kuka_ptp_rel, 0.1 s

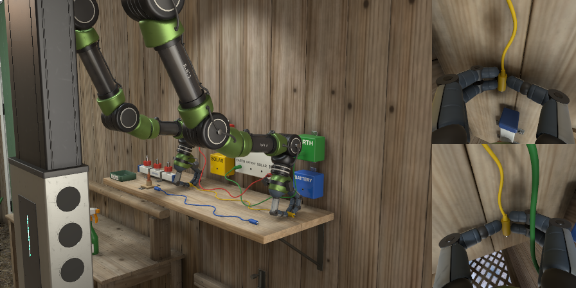R joints 0 20 63 -3 -106 2, 575 -234 -1, 29 -6 -95, 96 0 30, 11, tips 0 -12 125, 12 16 131, -12 17 131. L joints 6 19 64 -6 -105 -8, 570 282 -1, 30 3 -95, -95 6 -30, 11, tips 0 12 125, 12 -16 130, -12 -16 130. Torso joints 831. Base. Camera -603 -1251 499, 64 75 -17, 76 -65 -1

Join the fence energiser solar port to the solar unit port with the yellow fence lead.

R: GRIP(21.8)
R: SET_thumb({thumb_x 0.0, thumb_y -1.0, thumb_z 1.0})
L: GRIP(21.8)
L: SET_thumb({thumb_x 0.0, thumb_y 1.0, thumb_z 0.0})
